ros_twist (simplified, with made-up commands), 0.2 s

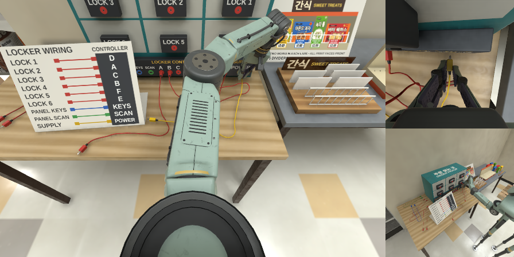R 906 -228 68, 24 18 -95, 3 -98 -18, 12. Base. Head 0 53. Camera 230 -1 566, 60 0 -80, 0 -100 0

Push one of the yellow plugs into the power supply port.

twist: {linear: {x: 0.022, y: -0.003, z: 0.000}, angular: {x: 0.00, y: 0.00, z: 0.00}}
gripper: {position: 0.000}
cmd_vel: {linear: {x: 0.000, y: 0.000}, angular: {z: 0.00}}
head: {pan: 0.00, tilt: 0.00}
